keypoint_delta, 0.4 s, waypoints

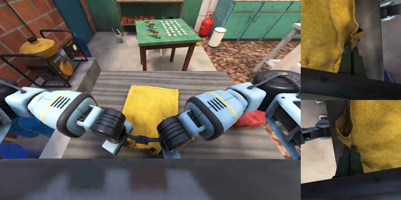R 63 476 79, 1 100 -3, -18 3 98, 3. L -116 476 107, -2 100 -1, -46 -2 -89, 3. Base. Head 0 54. Camera 503, 0 81 59, 100 0 0

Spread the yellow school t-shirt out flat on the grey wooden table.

R498502494502498484501501493 L501503493494498486498500494 B500500500 E500499
